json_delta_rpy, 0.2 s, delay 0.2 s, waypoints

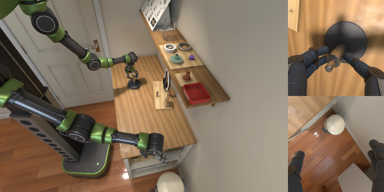R 691 -275 1034, 30 -4 -95, 90 -31 29, 126, tips 0 -75 146, 12 74 147, -12 74 147. L 503 505 925, 28 11 -95, -89 -34 -30, 30, tips 0 24 146, 12 -23 146, -12 -23 146. Base. Camera 639 -552 1917, -2 64 -77, 100 5 1

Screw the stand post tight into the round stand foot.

{"right": {"position": {"x": -0.4, "y": 0.1, "z": 0.3}, "rotation": {"roll": 0.2, "pitch": 0.3, "yaw": 0.2}}, "left": {"position": {"x": 0.3, "y": -1.1, "z": 0.1}, "rotation": {"roll": -0.5, "pitch": 0.2, "yaw": 48.8}, "thumb": {"thumb_x": 0.0, "thumb_y": 0.5, "thumb_z": 0.0}, "index": {"index_x": 0.0, "index_y": 0.5, "index_z": -0.1}, "middle": {"middle_x": 0.0, "middle_y": 0.1, "middle_z": -0.1}}, "base": {"forward": -0.1, "left": -0.3, "turn_left": 0.0}}
